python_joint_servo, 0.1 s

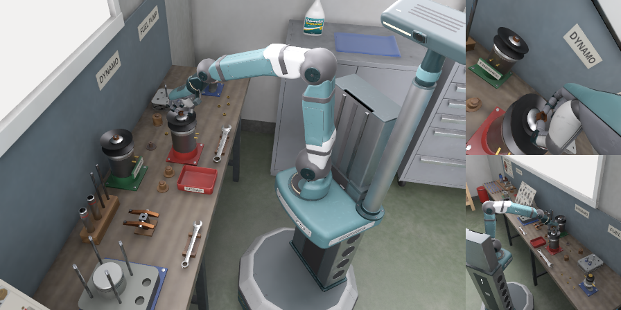R joints 54 1 112 28 -9, 364 -399 191, -6 -8 -99, 69 -72 2, 7, tips 18 31 106, 18 61 108, 6 45 66. Torso joints 483. Base. Camera 667 636 986, -32 -65 -68, -90 44 1
arm.servo_j([0.938, 0.020, 1.961, 0.491, -0.161])
arm.gripper.move(0.007)
arm.move_thumb(0.018, 0.031, 0.106)
arm.move_index(0.018, 0.061, 0.108)
arm.move_middle(0.006, 0.045, 0.066)
torso.move(0.483)
base.move(0.000, 0.000, 0.000)

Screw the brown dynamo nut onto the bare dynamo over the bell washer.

arm.servo_j([0.938, 0.021, 1.967, 0.481, -0.168])
arm.gripper.move(0.005)
arm.move_index(0.018, 0.058, 0.107)
arm.move_middle(0.006, 0.045, 0.065)
